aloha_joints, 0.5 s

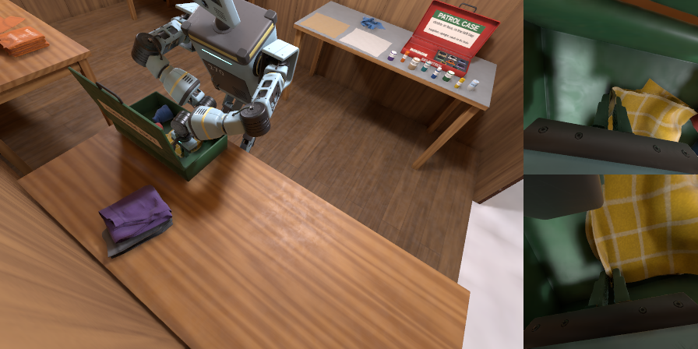R joints 126 -10 -118 98 95 -67 104, 360 74 22, 4 -12 -99, -1 -99 12, 11. L joints 118 24 -111 99 -91 64 72, 485 71 22, 1 -11 -99, -5 -99 11, 8. Torso joints 408. Base. Camera 959 708 941, -53 -25 -81, -56 82 11
[2.053, 0.422, -1.933, 1.724, -1.590, 1.111, 1.249, 0.07, 2.196, -0.167, -2.052, 1.709, 1.661, -1.171, 1.818, 0.10, 0.408, 0.000, 0.000, 0.000]

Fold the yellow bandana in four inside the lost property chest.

[2.046, 0.420, -1.930, 1.717, -1.589, 1.102, 1.244, 0.02, 2.192, -0.166, -2.058, 1.707, 1.658, -1.173, 1.816, 0.05, 0.408, 0.000, 0.000, 0.000]
